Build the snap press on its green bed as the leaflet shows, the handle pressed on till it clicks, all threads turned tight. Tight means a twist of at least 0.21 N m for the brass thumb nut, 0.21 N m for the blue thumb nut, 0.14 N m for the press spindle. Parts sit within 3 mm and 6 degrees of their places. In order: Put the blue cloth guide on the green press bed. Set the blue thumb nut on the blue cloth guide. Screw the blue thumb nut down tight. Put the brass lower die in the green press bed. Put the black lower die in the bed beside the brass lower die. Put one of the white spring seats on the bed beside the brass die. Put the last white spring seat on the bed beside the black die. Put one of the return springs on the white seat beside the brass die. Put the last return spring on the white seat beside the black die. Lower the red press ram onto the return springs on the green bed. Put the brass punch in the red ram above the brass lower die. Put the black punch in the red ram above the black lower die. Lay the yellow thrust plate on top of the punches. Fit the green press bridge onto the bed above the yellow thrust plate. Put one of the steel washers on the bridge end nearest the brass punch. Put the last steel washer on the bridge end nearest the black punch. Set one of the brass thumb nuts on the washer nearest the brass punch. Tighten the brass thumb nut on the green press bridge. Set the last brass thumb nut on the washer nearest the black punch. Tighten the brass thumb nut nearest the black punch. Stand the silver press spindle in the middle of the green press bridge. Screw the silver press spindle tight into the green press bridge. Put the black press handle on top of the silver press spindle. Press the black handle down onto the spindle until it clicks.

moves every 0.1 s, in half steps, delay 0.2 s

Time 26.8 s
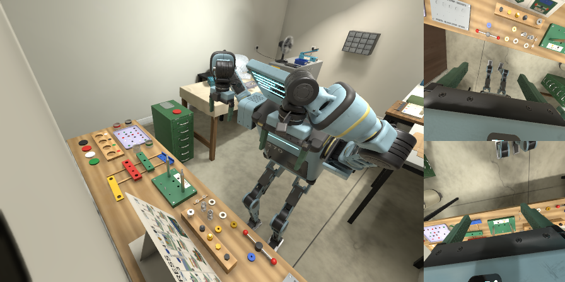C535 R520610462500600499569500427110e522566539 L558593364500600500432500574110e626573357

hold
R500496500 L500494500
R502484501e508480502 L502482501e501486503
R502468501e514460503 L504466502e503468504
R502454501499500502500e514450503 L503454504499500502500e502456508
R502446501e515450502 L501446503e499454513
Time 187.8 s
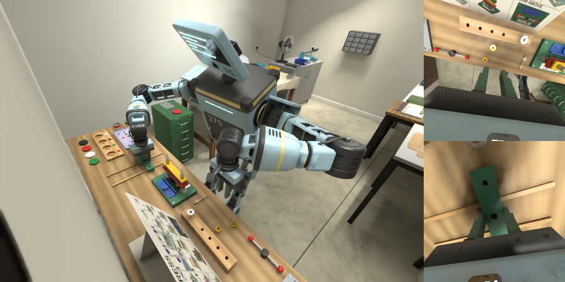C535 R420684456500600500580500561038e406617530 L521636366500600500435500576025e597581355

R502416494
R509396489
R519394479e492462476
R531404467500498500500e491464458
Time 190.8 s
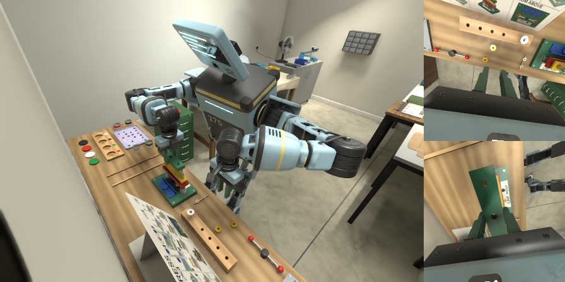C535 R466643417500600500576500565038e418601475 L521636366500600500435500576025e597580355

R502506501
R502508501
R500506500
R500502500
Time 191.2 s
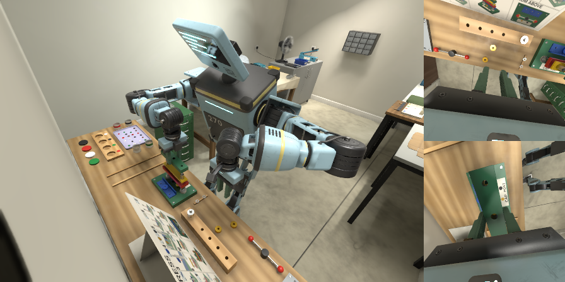C535 R469645417500600500576500565038e419602474 L521636366500600500435500576025e597580355

hold
hold
hold
R502508501
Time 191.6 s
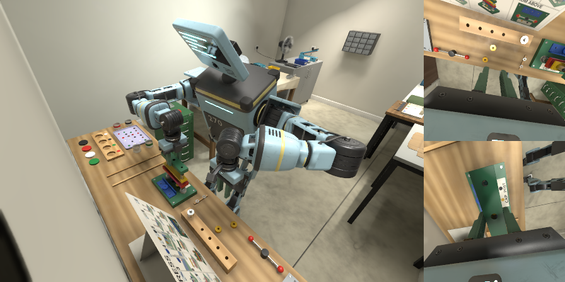C535 R469647417500600500576500565038e419603474 L521636366500600500435500576025e597580355

R502522501
R500524500e499508502
R500518500500500500510e500502500
R500508500499500502508
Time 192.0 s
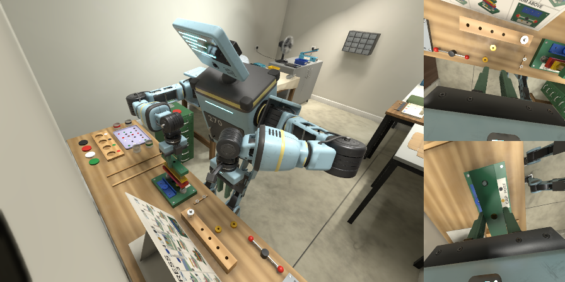C535 R469651417500600500576500565038e419605474 L521636366500600500435500576025e597581355

hold
hold
hold
hold
hold
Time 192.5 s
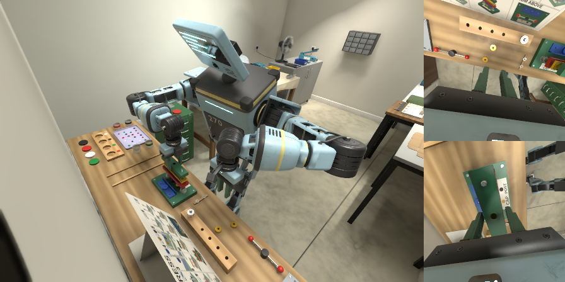C535 R469652417499600499576501565048e419605474 L521636366500600500435500576025e597581355

hold
hold
R499476502 L493514515
R492454509 L485532531
R463458531 L478548545
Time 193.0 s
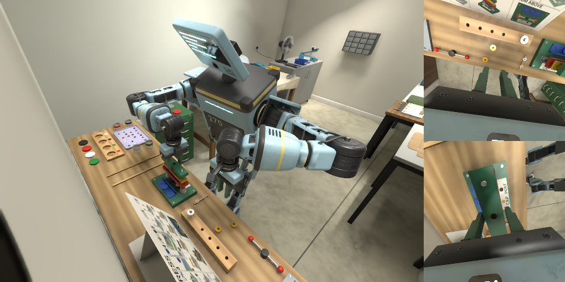C535 R469653417499600499576501565046e419605474 L521636366500600500435500576025e597581355

R436474554501500498500 L473558556
R426484566 L469564563e443510492
R425486568 L469564563
R425486568 L471564562499500502500
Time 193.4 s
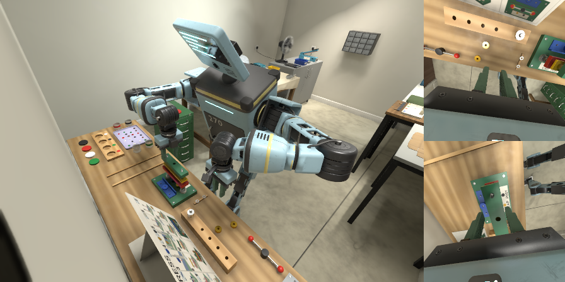C535 R461645423499600499576501565046e413602482 L516646375500600501435500576025e590583354

R425486568 L471564562
R423486567e479488598 L470564561
R423486567503500499500 L471564560500500500500
R426484566 L476560551
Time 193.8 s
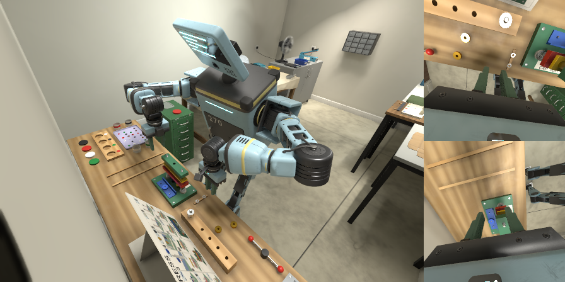C535 R445641438500600499576501565046e406601503 L510660389500600500435500576025e575587352

R426486566 L481556540
R426486566 L490542522
R426486566 L498528506e486510503
R431486562 L500514500e494502501
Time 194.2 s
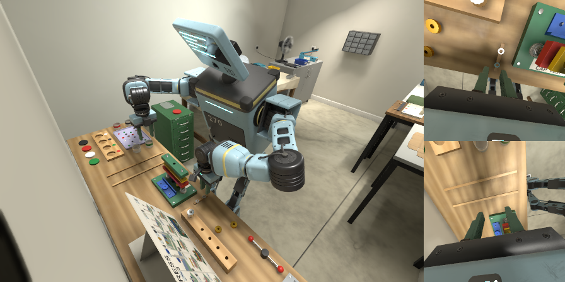C535 R428638453500600500576500566046e404599524 L504674401500600500435500576025e561595354

R439488553501500498500 L499506497
R456490538
R475496524
R489498510 L500500500
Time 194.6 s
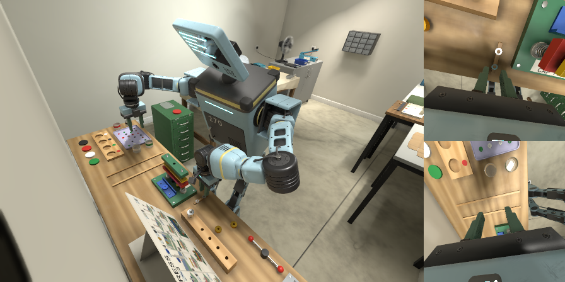C535 R413635467501600500575500566046e406599541 L504678402500600500435500576025e559597354

R496500502
hold
hold
L501520503
L501538506
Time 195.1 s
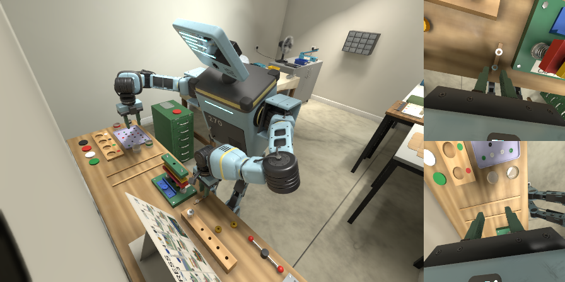C535 R409635470501600500576500566046e407598545 L504678402500600500435500576025e559597354

L501540503
L500530500
L500516500
L500506500
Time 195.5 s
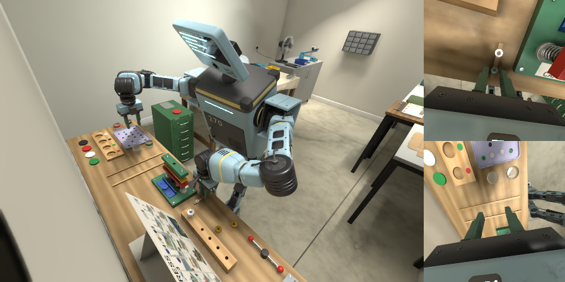C535 R409635470501600500576500566046e407598544 L504684402500600500435500576025e558601354

hold
L500500500498500499485
hold
hold
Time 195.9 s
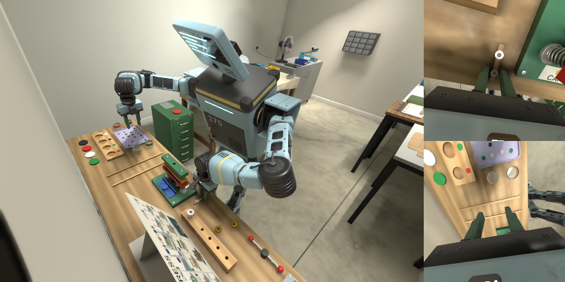C535 R409635470501600500576500566046e407598544 L504686402500600500435500576025e558602355

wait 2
L502500501500500500495
L500500500500500500504
L500500500
hold
L500496500
L500476500
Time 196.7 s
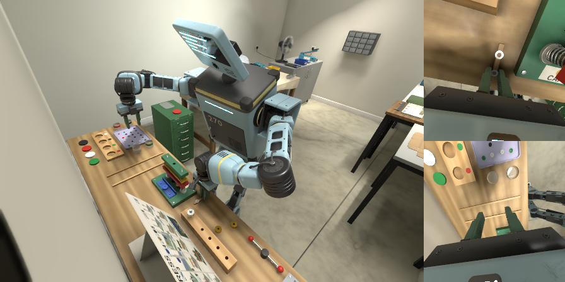C535 R409635470501600500576500566046e407598544 L504686402500600499435501576015e557602355

L500450500
L500426500e511452498
L502408501e516440498
L493400503e512440500
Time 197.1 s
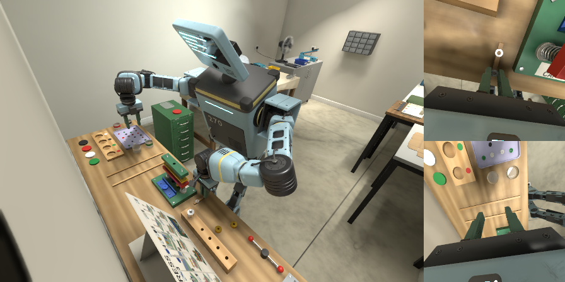C535 R409635470501600500576500566046e407598544 L504681402500600499435500576015e558599354

L486404503e501446506
L470408506e487452508
L453414510502500501500e474456514
L437426512e458460520
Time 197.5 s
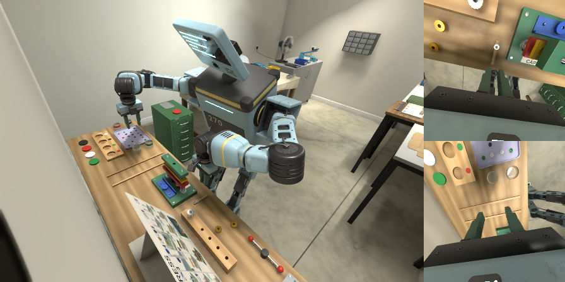C535 R409635470501600500576499566046e407598544 L503660403500600499435501576015e560586355

L425438513e441466528
L422456514e438478529
L430470512
L457494508
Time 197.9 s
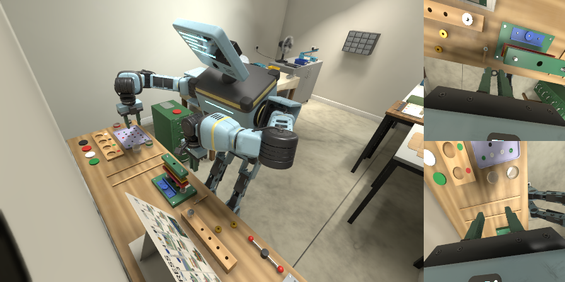C535 R409635470501600500576500566046e407598544 L490643405500600500435500576015e551577359

L482512502
L496516499
hold
L500504500
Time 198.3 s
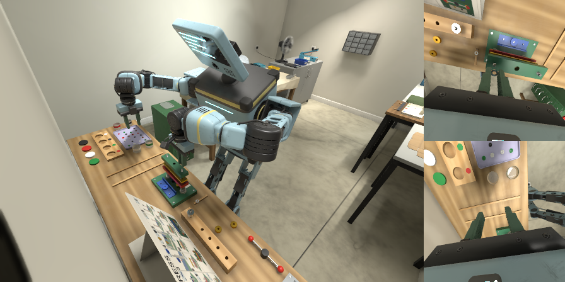C535 R409635470501600500576500566046e407599544 L479641407500600500435500576015e543577363

hold
hold
hold
hold
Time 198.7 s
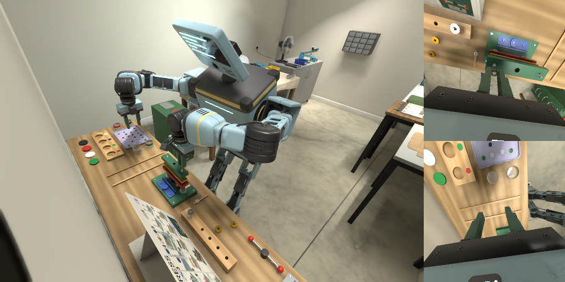C535 R409635470501600500576500566046e407599544 L479642407500600500435500576015e543577363

L499514497
L498526496499500502500
L498526496
L499518497
L500516500
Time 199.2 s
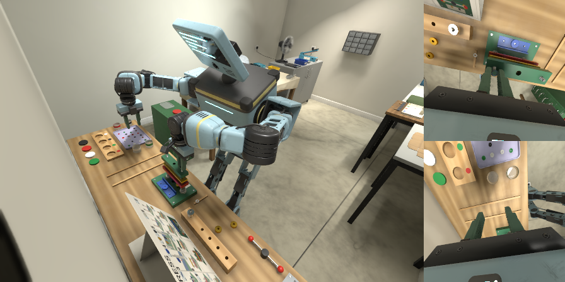C535 R409635470501600500576500566046e407599544 L479646406499600500435500576015e542579363

L500512500
L500506500
L500502500
hold
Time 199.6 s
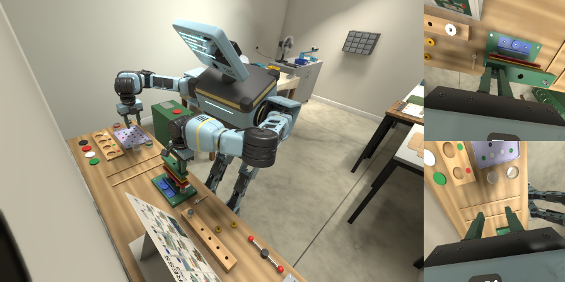C535 R409635470501600500576500566046e407599544 L479649406499600499435500576015e542581362

hold
L500502500
L500506500500500500510
L500506500498500499507
hold
L500498500500500500500
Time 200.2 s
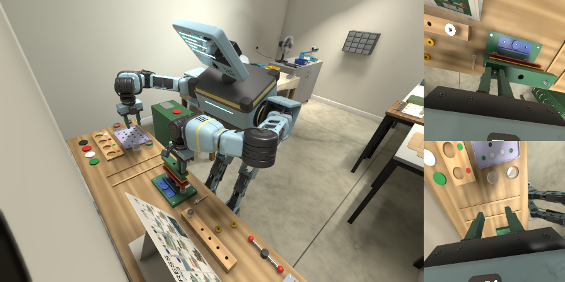C535 R409635470501600500576500566046e407599544 L479649406499600499435500576022e542581362

hold
L500500500
hold
hold
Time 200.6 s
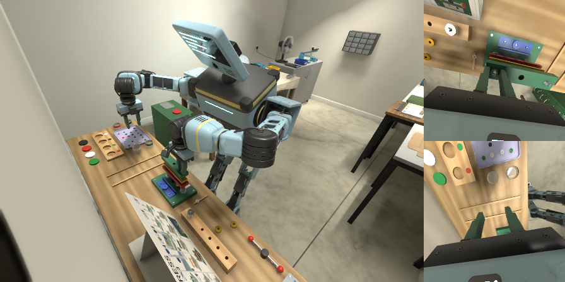C535 R409635470501600500576500566046e407599544 L479650406499600499435500576022e542581363

L500478500
L504456498499500502504
L520452487492500509500e533466493
L538468475486500517500e559466483
L549504465481500521500
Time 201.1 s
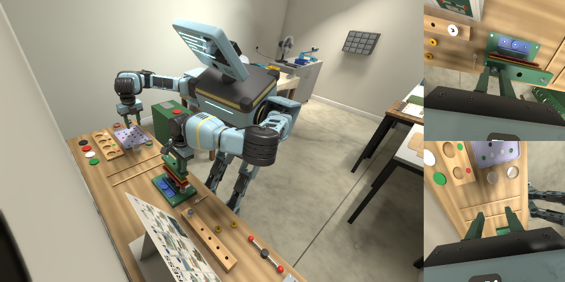C535 R409635470501600500576500566046e407599544 L479645406499600499435500576026e543579363

L552542460480500523500
L546570466482500520500
L536580474486500517500
L525588483490500512500
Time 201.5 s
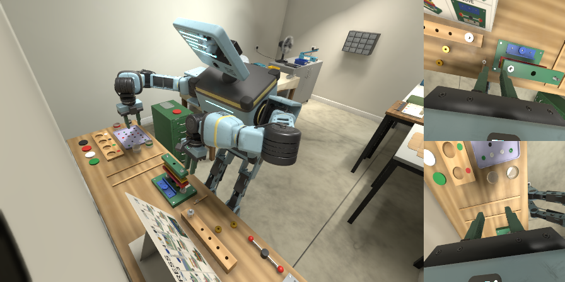C535 R409635470501600500576500566046e407598545 L489645399483598486435500576026e556576358

L514592490493500507500
L505586496e488550497
L501576498e487542498
L500554500
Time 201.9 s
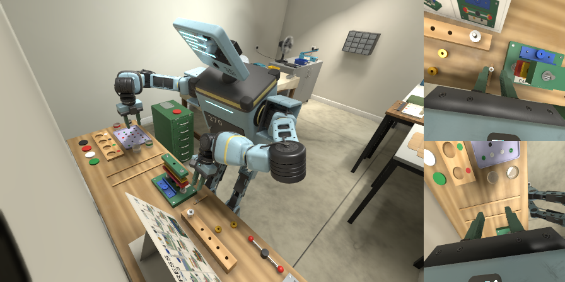C535 R409635470501600500576500566046e407598545 L495664395474594478435500576026e561588354

L500532500
L500516500
R500500500 L500508500
hold
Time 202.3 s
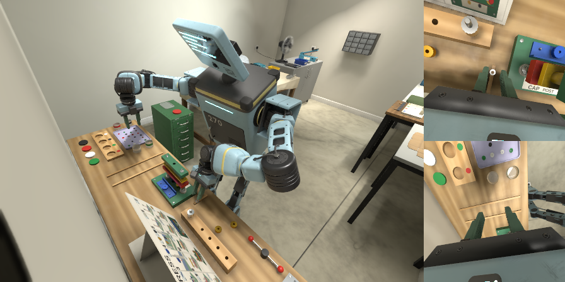C535 R409635470501600500576500566046e407598544 L495677395474594478435500576026e558596354

hold
hold
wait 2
L502520501
L503538502
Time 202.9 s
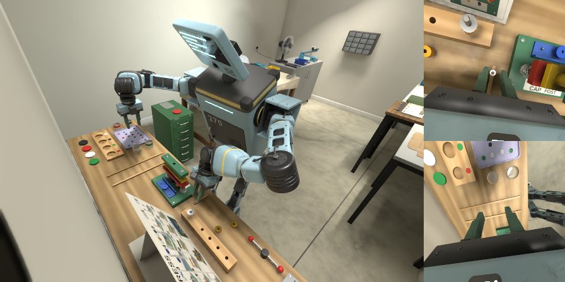C535 R409635470501600500576500566046e407598544 L495678395474594478435500576026e558596354

L503540502
L500530500
L500518500
hold
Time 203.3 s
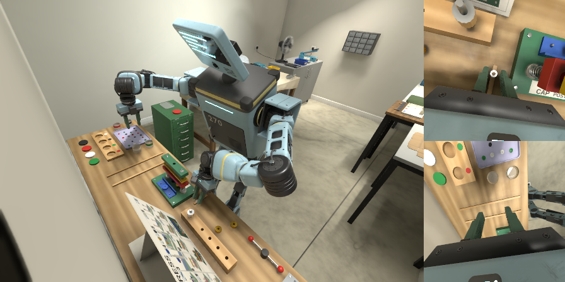C535 R409635470501600500576500566046e407598544 L496685395474594478435500576026e557601355

hold
L501500498498500499485
hold
hold
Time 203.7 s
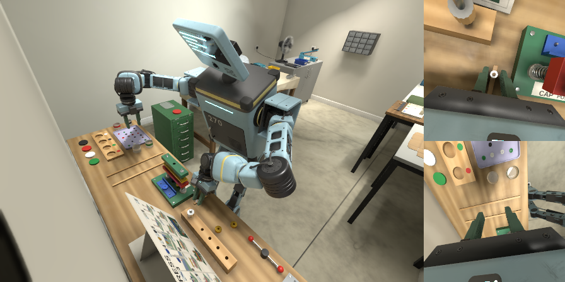C535 R409634470501600500576500566046e407598544 L496686395474594478435500576026e557602355

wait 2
L499498502500500500495
L499498502500500500504
L500500500
hold
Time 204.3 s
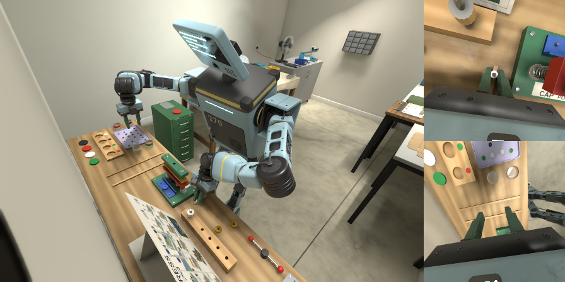C535 R409635470501600500576500566046e407598544 L496686395474594477435501576015e557602355

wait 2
L500478500
L500450500
L500426500e512446496
L502410501e517438496
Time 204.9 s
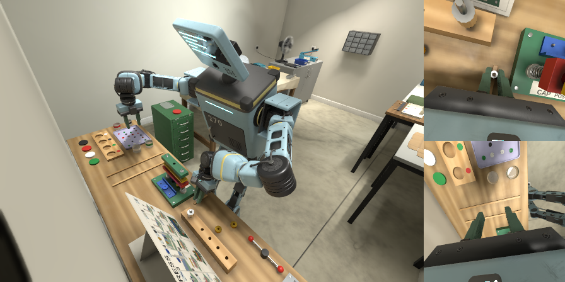C535 R409635470501600500576500566046e407598544 L496683395474594477435500576015e557601355

L502404501e516434501
L500404500500500500500e521436501
L494404506e512438508
L486406515e500440512
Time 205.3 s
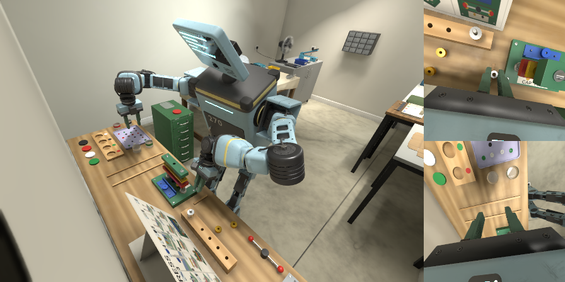C535 R409635470501600500576499566046e407598544 L496663395474594477435500576015e560588354

L470418528e475448517
L454434542e449456524
L441456555e424470532
L431472562502500501500e414480540
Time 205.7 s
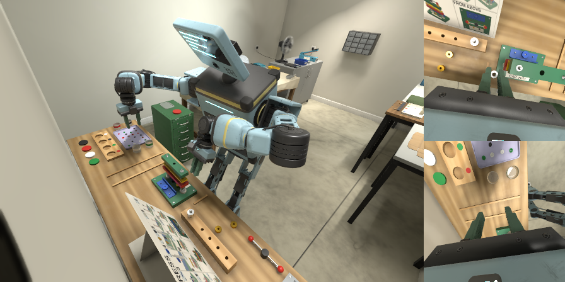C535 R409635470501600500576499566046e407598544 L491644399474594477435500576015e560575357

L429490566e410492544
L429496566e413494553
L428498567
L429496566
